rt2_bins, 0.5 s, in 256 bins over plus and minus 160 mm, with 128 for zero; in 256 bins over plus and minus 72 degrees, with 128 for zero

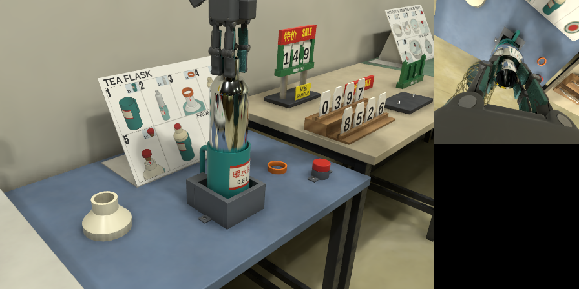R 689 -218 350, 0 0 -100, 0 -100 0, 39. Camera 270 486 546, 49 -77 -42, -84 -54 0

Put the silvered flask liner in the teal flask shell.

0 128 127 54 128 128 128 189
